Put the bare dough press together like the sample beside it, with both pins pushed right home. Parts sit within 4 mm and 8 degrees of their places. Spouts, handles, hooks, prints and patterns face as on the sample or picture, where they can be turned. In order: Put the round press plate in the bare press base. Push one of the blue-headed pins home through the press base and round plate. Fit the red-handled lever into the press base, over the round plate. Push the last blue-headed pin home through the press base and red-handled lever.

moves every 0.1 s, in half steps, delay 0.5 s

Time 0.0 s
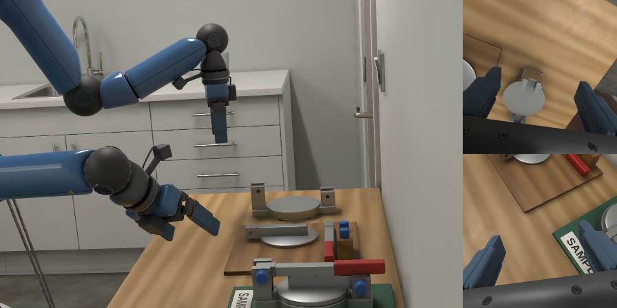C513 R475614582551567554583478449094e369572578 L486597700500600500491500600094e411563688

hold
B501503500
B504511500
B508521500
B512531500
B516541500
B519549501
B521555501
B522558500
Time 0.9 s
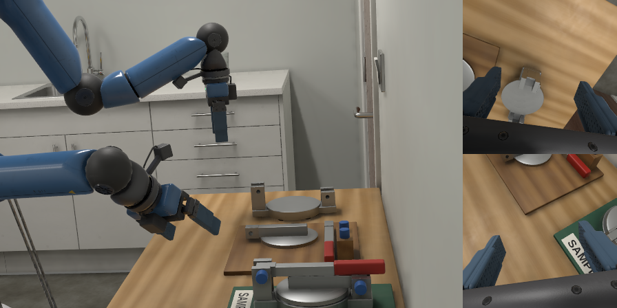C513 R475614584551567554583478448094e370572580 L486596702500600501491499600094e411563690

B523559500
B523559500
B522558501
B521555501
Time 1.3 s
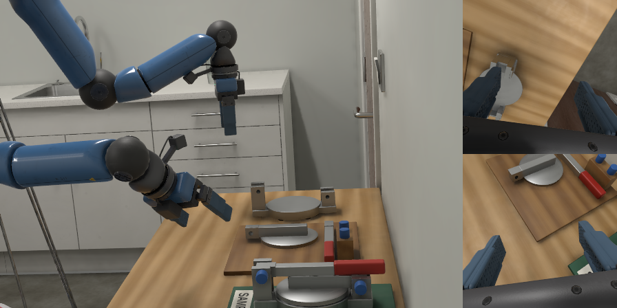C513 R481614605551567554583478449094e375572597 L492597722500600500491500600094e416563707

B520550500
B517543500
B513535500
B510526500
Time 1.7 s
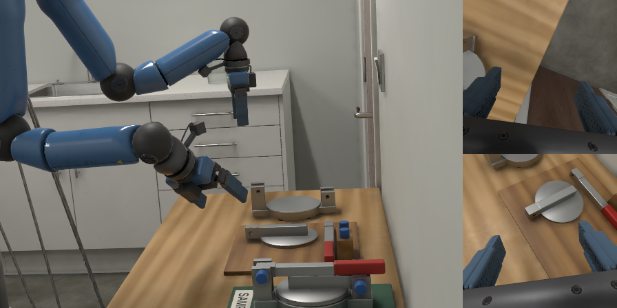C513 R489614632551567554583478449094e383572624 L500597750500600500491500600094e424563734

B506515500
B502505500
hold
hold
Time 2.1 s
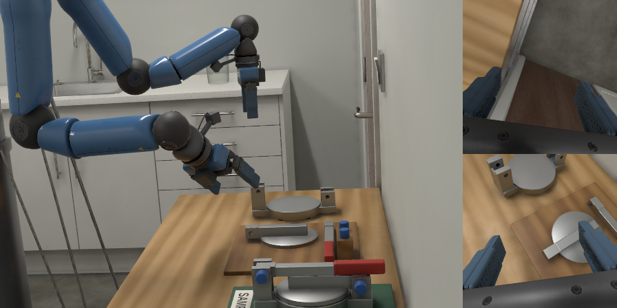C513 R495614655551567554583478449094e389572647 L506598773500600499491500600094e430563758

hold
hold
hold
R500500504477470476460 L510498496500500500460 B500500500
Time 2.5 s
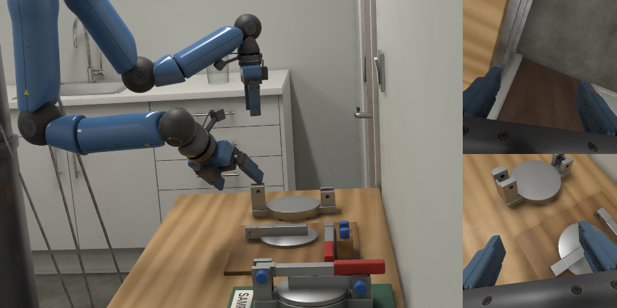C513 R497614661551567554583478449094e392572655 L508597778500600500491500600094e433563766

R500500500453438451460 L521492478500500500460
R500500496446428442460 L539484457500500500460
R500500496446428442460 L554478444
R499500497446428442464 L566476438
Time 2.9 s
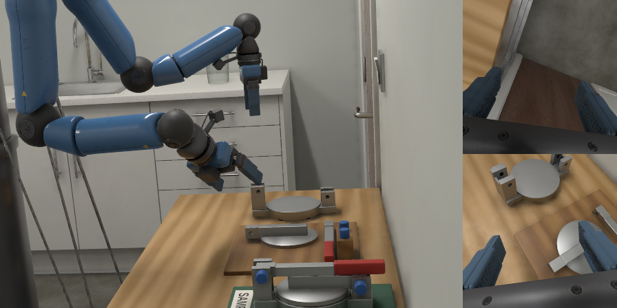C513 R497614659551567554583478449094e391572655 L507597777500600500491500600094e433563765

R502498501448432447500 L568478437500500500460
R504498500465456469500 L568476437500500500460
R508498497480480490500 L568476437498500499460
R514496491480488501500 L566476438499500497460
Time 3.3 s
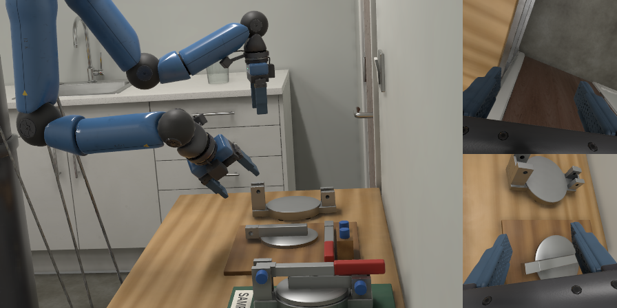C513 R497614660551567554580440499068e392572655 L514595771500600500491500600091e437561764

R521492485474486505500 L560476442
R526492484471484508500 L545482458
R526492484471482508500 L527490474500492500500
R524492488472480506500 L513496490500454500500
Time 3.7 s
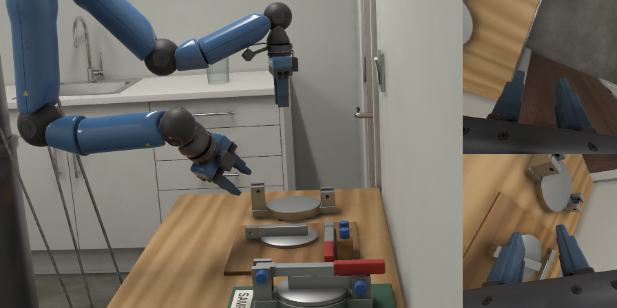C513 R497614659550569553549427548040e392572655 L529590757499600500491500600033e450552758

R524490488470480505500 L503498497498414499500
R524490488470482505500 L499500502498396499500
R522490487470482505500 L499498502501400498500
R523490485472480506500 L502500494499434497500
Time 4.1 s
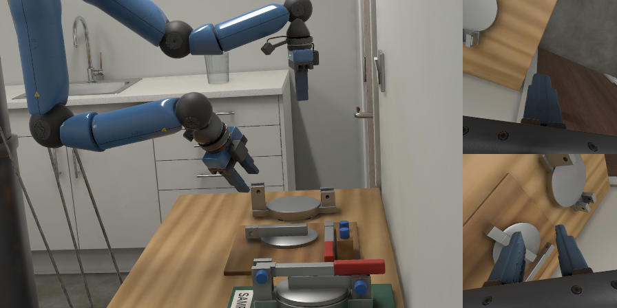C513 R502613656541580544545440566040e399573652 L540586746500600500490500599000e461541753

R524490484472480506500 L507502488494470498500
R526490484470480505500 L516506483490480494500
R525490486470480505500 L523506479487478490500
R525488486472482506500 L525508475485474490500
